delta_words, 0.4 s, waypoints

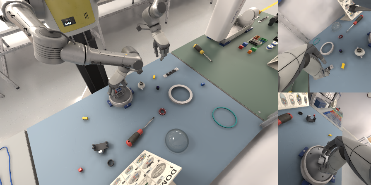R -140 655 475, 0 100 -1, -79 -1 -61, 44, tips 14 21 134, 25 81 135, 7 81 135, -11 44 71. L 98 566 673, 0 100 0, -59 0 81, 10, tips 15 -32 134, 17 -70 136, 7 -47 80, -11 -43 71. Base. Camera 705, -3 81 59, 100 4 0

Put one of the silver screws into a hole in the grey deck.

R left 38 up 36 near 22 ccw 13 open 1t500500500i500500500m500499500r500500500 L right 64 down 39 away 19 ccw 8 close 4t500498500i500504500m500500500r500500501 B500500500
